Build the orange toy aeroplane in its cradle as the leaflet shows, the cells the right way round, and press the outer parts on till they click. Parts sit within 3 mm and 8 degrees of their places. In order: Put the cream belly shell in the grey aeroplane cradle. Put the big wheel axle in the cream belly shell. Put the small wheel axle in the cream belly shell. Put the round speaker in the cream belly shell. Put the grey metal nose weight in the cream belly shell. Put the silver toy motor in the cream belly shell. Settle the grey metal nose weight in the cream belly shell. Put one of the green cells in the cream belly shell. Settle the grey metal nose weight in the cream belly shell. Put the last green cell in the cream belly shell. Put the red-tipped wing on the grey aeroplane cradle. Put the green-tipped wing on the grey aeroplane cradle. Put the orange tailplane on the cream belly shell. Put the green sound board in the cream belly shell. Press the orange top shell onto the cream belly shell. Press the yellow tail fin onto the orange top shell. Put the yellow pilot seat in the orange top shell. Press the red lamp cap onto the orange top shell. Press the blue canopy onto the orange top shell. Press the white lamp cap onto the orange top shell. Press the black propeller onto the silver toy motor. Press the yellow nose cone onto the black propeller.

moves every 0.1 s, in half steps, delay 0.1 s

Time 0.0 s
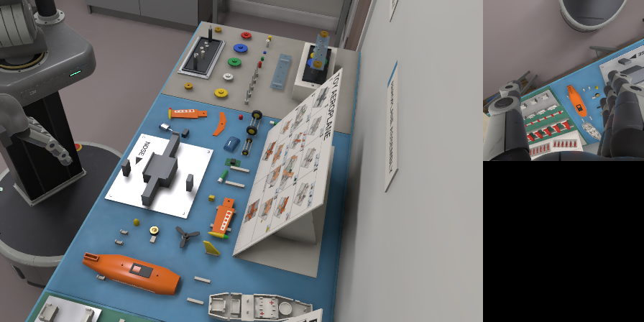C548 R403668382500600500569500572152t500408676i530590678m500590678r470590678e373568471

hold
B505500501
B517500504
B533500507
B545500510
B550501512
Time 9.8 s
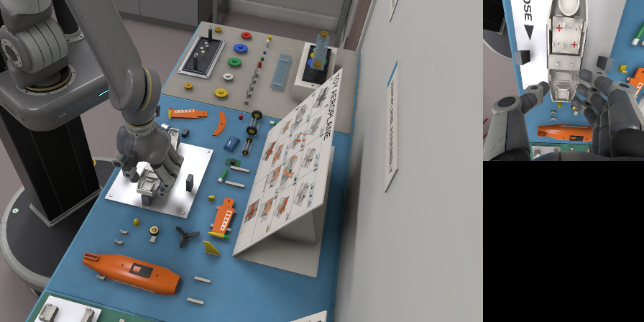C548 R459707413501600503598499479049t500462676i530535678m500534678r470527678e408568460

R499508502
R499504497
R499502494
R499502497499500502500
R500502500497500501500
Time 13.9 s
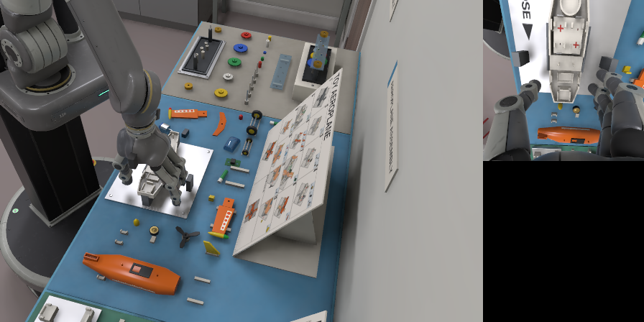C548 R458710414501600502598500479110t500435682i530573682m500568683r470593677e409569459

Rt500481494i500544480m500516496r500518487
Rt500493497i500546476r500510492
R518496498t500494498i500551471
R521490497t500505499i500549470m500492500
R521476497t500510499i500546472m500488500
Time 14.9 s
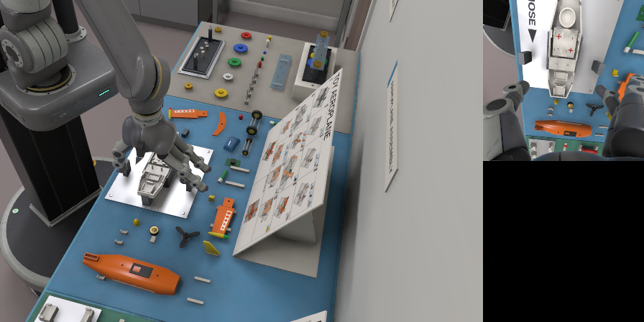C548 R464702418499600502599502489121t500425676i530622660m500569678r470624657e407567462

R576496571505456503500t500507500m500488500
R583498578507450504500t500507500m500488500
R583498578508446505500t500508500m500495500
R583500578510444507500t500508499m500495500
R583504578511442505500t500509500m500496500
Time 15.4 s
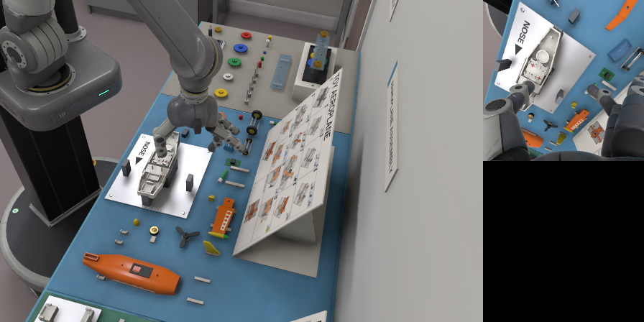C548 R484701436492600505595506532100t500433676i530623659m500557678r470624657e416570462

R583506578511442505500t500509500
R580504579512442503500t500499500m500497500
R580506579513444502500t500505500i500499500m500487499r500496503
R580510579515446503500t500502500i500502498m500499500r500501500e571542501
R582514580515448503500t500504500
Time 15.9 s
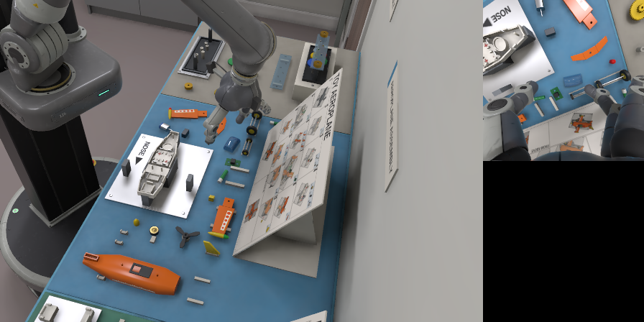C548 R508703461482598510559502581082t500441676i530620661m500547678r470622659e439581461

R580516579513452502500t500504500
R570518572512458500500i500505496m500503500
R556522560510468499500
R538524544508480498500
R519522526504490498500i500501499
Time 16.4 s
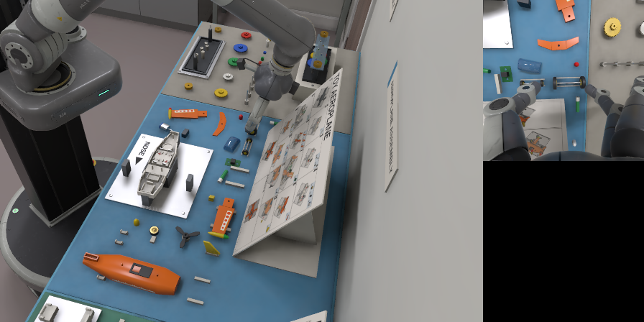C548 R525708478476596512528495596084t500445676i530624657m500552678r470625657e454593462

R507514512
R502506504501500498500
hold
hold
hold
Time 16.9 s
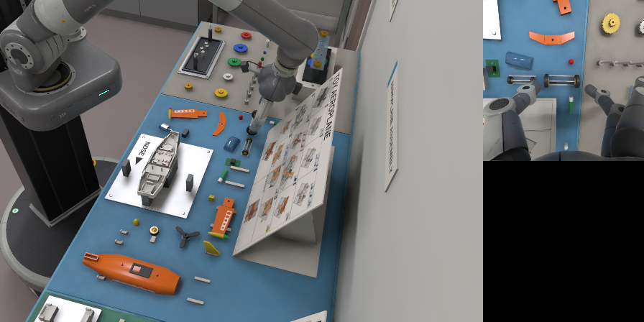C548 R527711480477596513525493597084t500445676i530625657m500552678r470625657e457596462

R494512501
R491526503500498500500
R491530503
R493526503
R494518501
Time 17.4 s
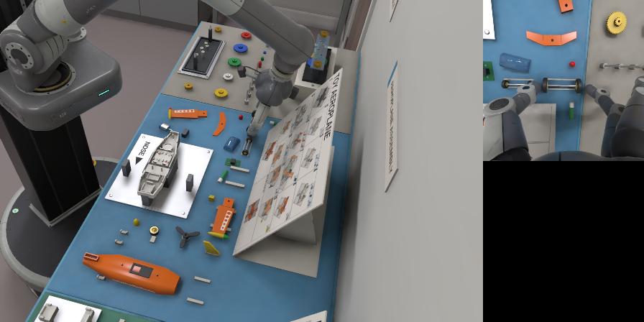C548 R525716481476596513524493597084t500445676i530625657m500552678r470625657e458598462

R496512502
hold
R499502502
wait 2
Rt500504500m500496500
Rm500495500
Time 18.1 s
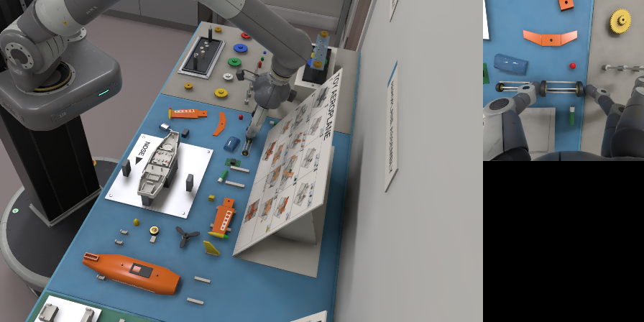C548 R524718482477596513524493597084t500445676i530625657m500552678r470625657e458598462

Rt500505500m500495500
Rt500505499m500495497
Rt500505498m500495495
Rt500502500m500497501
Rt500507500i500496504m500489501r500495504
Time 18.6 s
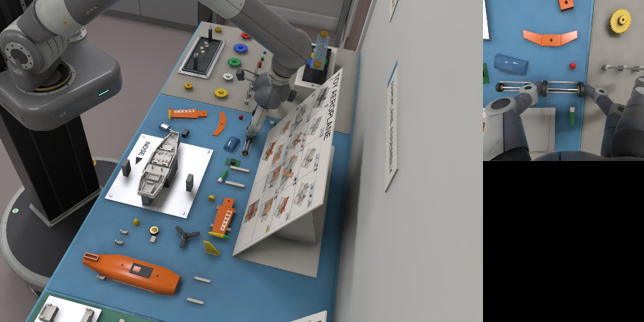C548 R524718482477596513524493597074t500450676i530625657m500547676r470625657e458598462

Rt500512499i500493506m500480500r500493506
R498498499t500515498i500493506m500476496r500493506
R498488499t500516498i500492506m500476495r500492506
R498476499500502500500t500517498i500492506m500477494r500492506
R490456493498508499500i500492506r500492506
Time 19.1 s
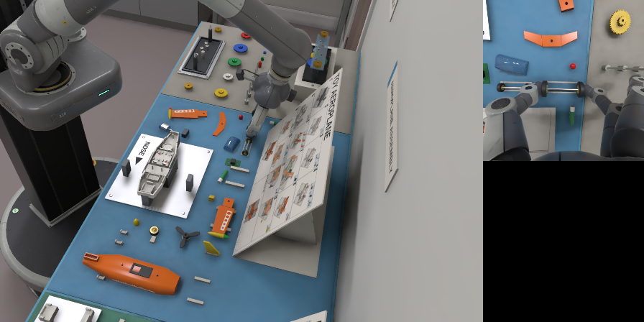C548 R524717481477596513524493597071t500450676i530618663m500545677r470617663e458597462

R474442485497516498500i500492505r500492505
R441442469497530498500i500492505r500492505
R413452450495544497500i500492505r500492505
R400464437495552497500i500492505r500492505
R397474431495558497500i500493504r500492504
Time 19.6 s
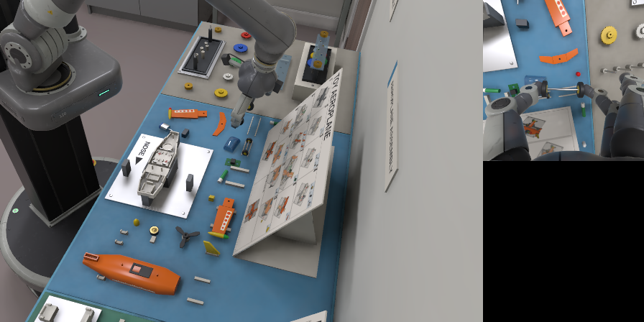C548 R513704475482597514546495589071t500451676i530606671m500545677r470605671e441583462

R401482425497560498500
R403486422498562499500
R407492420501564498500i500498501r500496501
R412496416503564499500
R415498411503562499500
